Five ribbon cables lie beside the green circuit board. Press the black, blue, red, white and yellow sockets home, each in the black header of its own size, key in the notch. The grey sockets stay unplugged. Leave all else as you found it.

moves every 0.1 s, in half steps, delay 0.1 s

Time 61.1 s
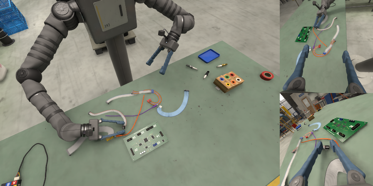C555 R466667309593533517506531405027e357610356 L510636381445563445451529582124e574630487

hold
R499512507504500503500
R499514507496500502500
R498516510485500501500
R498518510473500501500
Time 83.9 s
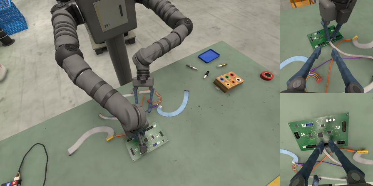C555 R487668299500600506412503453016e427580349 L493653322498569427401507509040e553605428

L497534425482464509500e410410428
L502526447485474506500e424436450
L506514472492484502500e454464472
Le477482487
L501502497
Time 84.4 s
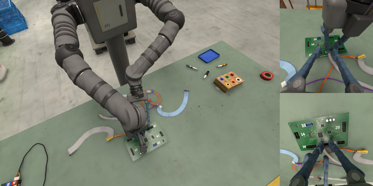C555 R487668299501600506412503453016e427580349 L492660306513560421401500484040e536588414

hold
hold
hold
L502502487
L504502473
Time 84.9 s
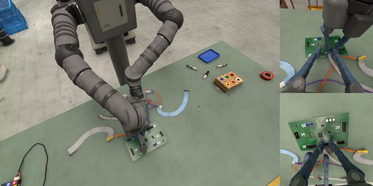C555 R487668299501600506412503453016e427580349 L492660306514560421401501483040e535587414

L506504465
L507504467
L506506477
L503506485498500501500
L503508492
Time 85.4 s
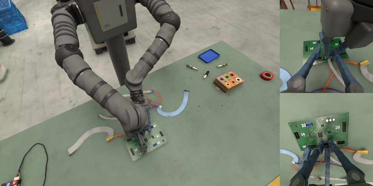C555 R487668299501600506412503453016e427580349 L493661300514560421401501483040e531590412

L501510497
L500510500
L500506500
hold
hold
L500508500
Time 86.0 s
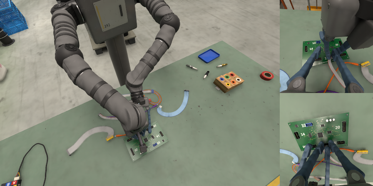C555 R487668299501600506412503453016e427580349 L493662299513560421401500483040e531592412

L499512503
L499516503
L499520503
hold
hold
hold
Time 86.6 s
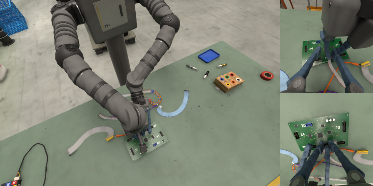C555 R487668299501600505412503452016e427581349 L493662299513559420401499483040e531592413

R502498499500500500510
R502496499500500500505
hold
hold
hold
L501516502
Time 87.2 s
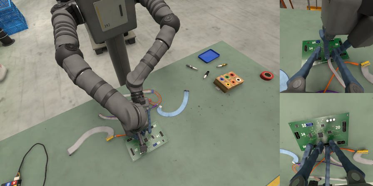C555 R487668299501600505412503453021e427580349 L493663299513559420401499483040e531593413

L501520502
L500524504
L500528504
L498528505
L498532505
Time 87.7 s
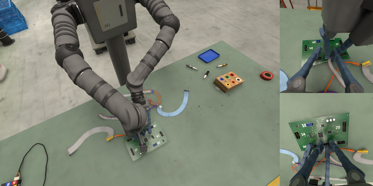C555 R487668299501600505412503452021e427580349 L493663299513559420401499483040e531593413

L498536505
hold
hold
hold
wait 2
R501504497
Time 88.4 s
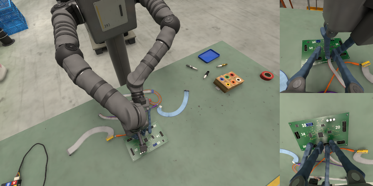C555 R487668299501600505412503453021e427580349 L493664299512558420401498483040e532594413

hold
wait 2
L499522503
L500508500e490486494
L498494501
R499500498 L497482504
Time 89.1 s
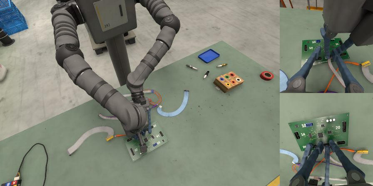C555 R487668299501600505412503453021e427581349 L493663299512559420401498483040e532593413

L495472521
R500496500 L495468541502500499500
R500484500 L501466565505504502500
R501472502 L512466582511508503500
R501468502498500492500 L529466593514510506500
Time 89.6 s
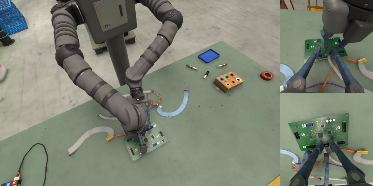C555 R487667299501600506412503452021e427580349 L492659305513560421401499484040e535587414

R501472502495498482540 L543470599516512505530e591442556
R498476501490498469540 L551476600514510506500e590446563
R498474501487498459540 L557478599514510504500e587450570
R495472503487498455540 L560482602513508502500e582456574
R495472503488496452536 L564484600512506501500e577460577
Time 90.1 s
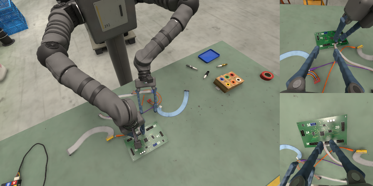C555 R487662299511599502413511451022e412574345 L500653323506567426401498490054e554576425

R490474503488496452500 L566486599512504501500e572464580
R487476505488494452500 L566488594511504499500e565466581
R482478505486494453500 L560490584510502497500e553470571
R480480506485492454500 L549492567507502496500e539474556
R478480505482490453500 L531496542
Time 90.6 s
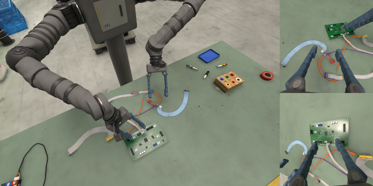C555 R485656300547588492424536446066e384576344 L514649346503573431400498494070e569569442

R476482506483490455500 L516500521504500498500
R472482506481488456500
R467484506481488456500
R459486508478486458500
R455488510474486459500
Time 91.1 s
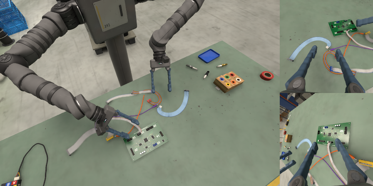C555 R480652301573567486442549435066e362586349 L518649351504574433400500494070e572566446

R449490511470486464500
R442492510467488468500
R430496510462492475500
R426502510458496484500
R426508510455504497500
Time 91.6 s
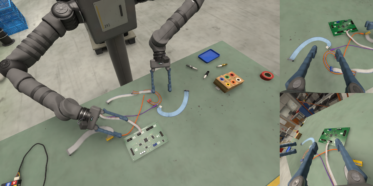C555 R470650303588545482460547421066e344599360 L518649351504574433400500494070e572566446

R434512508458510506500
R451512506468514508500
R468510503479512507500
R483508502486510507500
R485506501489510508500
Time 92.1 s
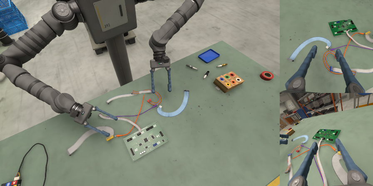C555 R456652305586537465456521413066e333598368 L518649351504574433400500494070e572566446

R484504499489510508500
R478508498489514508500
R473516496484522513500
R472520494480528517500e511470487
R469524492477534521500e514490488
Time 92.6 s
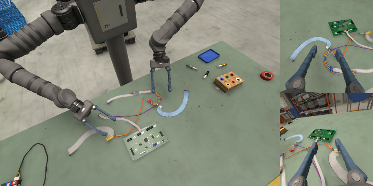C555 R452653305581538456449512415066e334587365 L518649351504574433400500494070e572566446

R470530491480538522500e519510485
R477532490483540523500e534518475
R484530491483540520500
R490524489487536518500
R496520493489530513500
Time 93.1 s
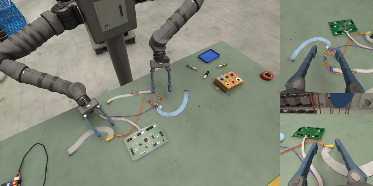C555 R447659302559540430427489433066e339587361 L518649351504574433400500494070e572566446

R499512494
hold
hold
hold
L500500500
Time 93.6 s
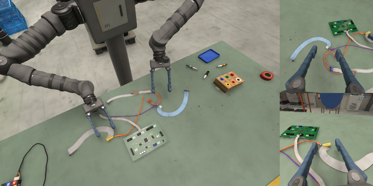C555 R446661301546540421419482444066e345590357 L518649351504574433400500494070e572566446

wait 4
R500498500
hold
hold
hold
R510508485500500500482
R516516471
R521524466
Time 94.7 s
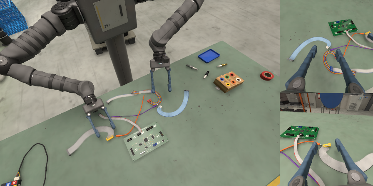C555 R447662300547540421419482444066e346590357 L518649351504574433400500494070e572566446

R515528472502500499500
R509530486
R503532494
R500524500
hold
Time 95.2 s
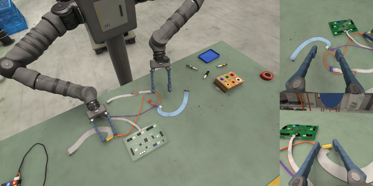C555 R449667296547540421419483444048e351593354 L518649351504574433400500494070e572566446

R500512500501500502487
hold
hold
hold
hold
R494510497499500503500
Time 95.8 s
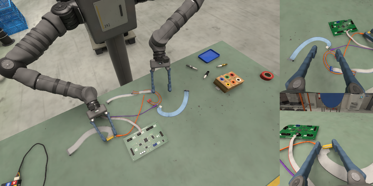C555 R450667296548540421419484443042e351593354 L518649351504574433400500494070e572566446

R494512497504500498500
R494514497509500491500
R491518496514502484500
R491520496517502480500
R493522495521502489500
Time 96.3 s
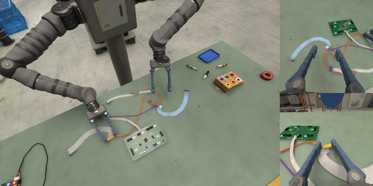C555 R450668296550540423419490442036e350594355 L518649351504574433400500494070e572566446

R494522497527502504500e505470493
R495520496533502519500e515454485
R495520496536502526500e522450482
R495520498532500522500e520462487
R494518501521500514500e511480492
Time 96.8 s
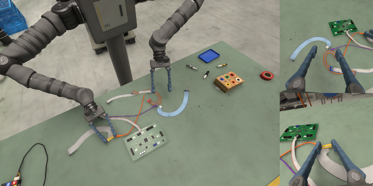C555 R450669295549554431418500442037e350588354 L518649351504574433400500494070e572566446

R495516503508500507493
R495516503
hold
R495516503503500501504
hold
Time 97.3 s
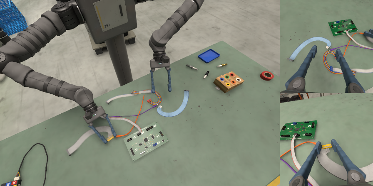C555 R450669295545562436418500442037e351585353 L518649351504574433400500494070e572566446

hold
hold
hold
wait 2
R498494505507506505500
R507472512515510510500e516470492
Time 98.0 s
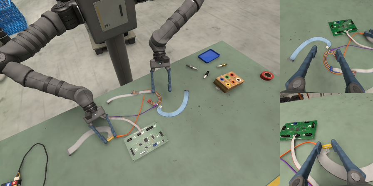C555 R450669295546562436419500442036e351585353 L518649351504574433400500494070e572566446

R530450523523514517500e542454480
R554440533528516524500
R576446541535516527500
R585460546537514528500
R592472546538514525500
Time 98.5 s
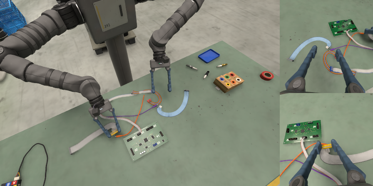C555 R458660300530578445413499451036e361576349 L518649351504574433400500494070e572566446

R597482546538512525500
R598490543540512524500
R598496541541510521500
R594504536542510519500
R592512533542510516500
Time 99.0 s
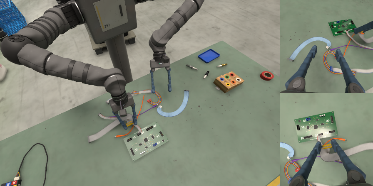C555 R478657309511594468409496458036e392565344 L518649351504574433400500494070e572566446

R587518524542510516500
R581524516541508514500
R565528504538508512500
R549528494533506507500
R528520492520506503500
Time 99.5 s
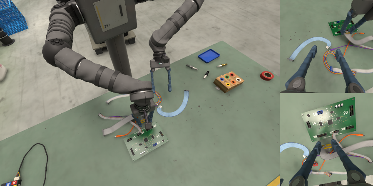C555 R495662313499600498407498463036e420573347 L518649351504574433400500494070e572566446

R513510495
R504504498502502499500
hold
hold
hold
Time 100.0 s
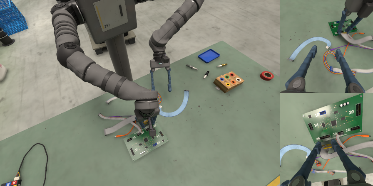C555 R498664312498600505407500464036e429579350 L518649351504574433400500494070e572566446

hold
R503506492
R506514486501502497500
R509520484
R509522486500502496500
R506516490
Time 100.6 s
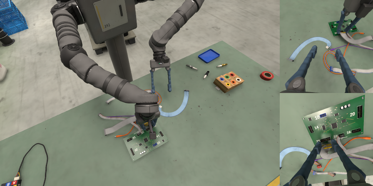C555 R499666310500600505406502465036e430582351 L518649351504574433400500494070e572566446

R504512491
R505506488
R505502488
R505498488
R506498490
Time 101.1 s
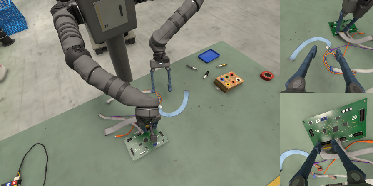C555 R500668308501600505406502465036e433585352 L518649351504574433400500494070e572566446

hold
hold
R501500497
hold
hold
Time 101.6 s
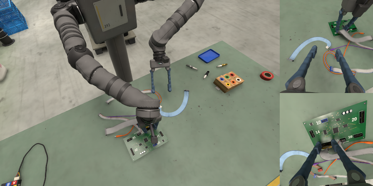C555 R501668307501600505406502465036e435585353 L518649351504574433400500494070e572566446

R500494500
R499488503497500499500e491480496
R501484497486500496500
R503484494477498492500
R505492488477498490500
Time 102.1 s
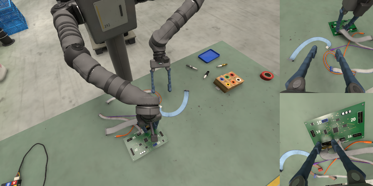C555 R501666307502600501406502465036e433583352 L518649351504574433400500494070e572566446

R506500490481498490500
R504508495
R500512500
R498512505
R495510507
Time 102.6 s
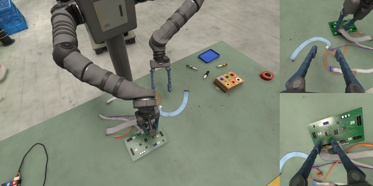C555 R502666305507599490407503464036e426578349 L518649351504574433400500494070e572566446

R495508507500500500500
hold
hold
hold
R499508498509500504500
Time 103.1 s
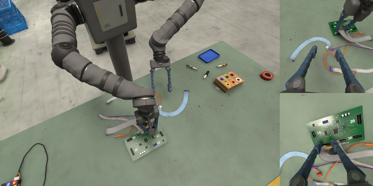C555 R501667306507599490407503464036e425578348 L518649351504574433400500494070e572566446

R501510497520500508500
R502512495523500508500
R504512495519498506500
R503512496
hold
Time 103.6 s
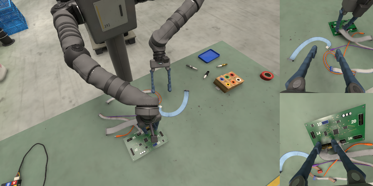C555 R501667305502600502407503464037e433584352 L518649351504574433400500494070e572566446

hold
R501508502500500500500
hold
hold
R501500502
R501494502497500499500
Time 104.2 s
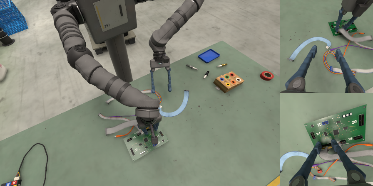C555 R501667305502600503407503464036e435585353 L518649351504574433400500494070e572566446

R500490500489498497500
R502486499477494492500e446452474
R501486497471492488500
R502488499467490486500
R502494499473492487500
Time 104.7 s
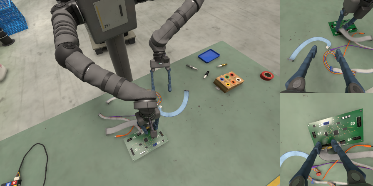C555 R501666305505600492408502461036e428579349 L518649351504574433400500494070e572566446

R504500498478492489500
R502508499
R501510502
R497510506
R496510509
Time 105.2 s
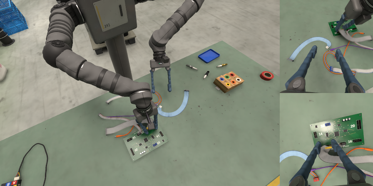C555 R502666305513597479410502457037e420574347 L518649351504574433400500494070e572566446

hold
R497506508
hold
hold
hold
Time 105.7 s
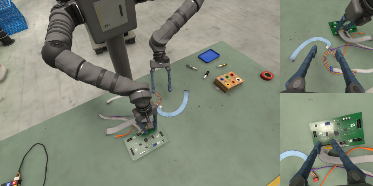C555 R501667306513597478410502457037e419574347 L518649351504574433400500494070e572566446

R501508502510500506500
R501510502519500510500
R502512499523500510500
R504512498518498509500
R504512498511498503500
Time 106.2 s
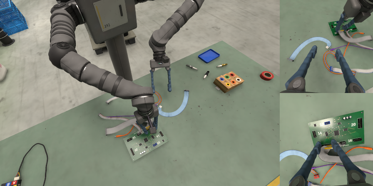C555 R501667305509599486410502457037e423577348 L518649351504574433400500494070e572566446

hold
hold
hold
R501504502
R499500503500500500510
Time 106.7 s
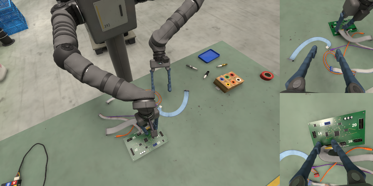C555 R501667305508599491410503456036e426580349 L518649351504574433400500494070e572566446

R499498503500500500509
hold
hold
R499496498
R500482500e500484500
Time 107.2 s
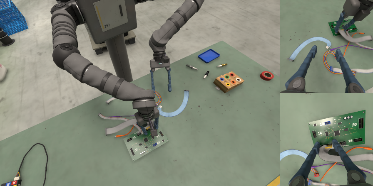C555 R501667305508599491410503456046e425579348 L518649351504574433400500494070e572566446

R500468500e498476501
R500470500
hold
R499496503
R501500506
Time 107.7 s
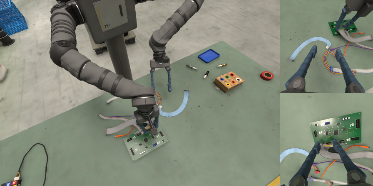C555 R501663305508599491410503456046e425576348 L518649351504574433400500494070e572566446

hold
R502500504
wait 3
R498500501500500500461
R498502501
R498510501
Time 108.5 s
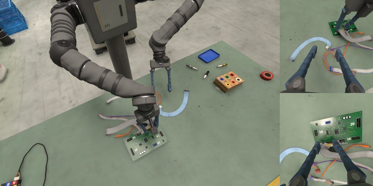C555 R501663306508599491410503456046e425576348 L518649351504574433400500494070e572566446

R498520501
R500528500
R499532498
R500536500
R500542500
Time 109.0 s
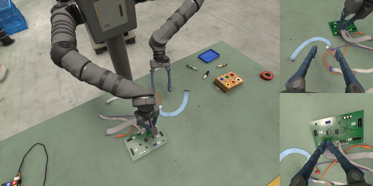C555 R502665306508599490410503456003e425577348 L518649351504574433400500494070e572566446

R499546503
R498546505501500502497
hold
hold
hold
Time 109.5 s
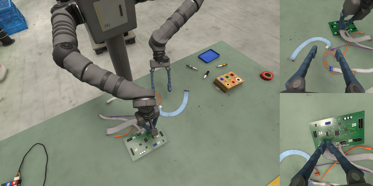C555 R502666305508599490410502456001e426579349 L518649351504574433400500494070e572566446

hold
hold
R498512505 L503496501510492493500
R499488503502498499500e492486497 L505490504518484486500
R499470507501494493500e473472492 L505484509525476480500
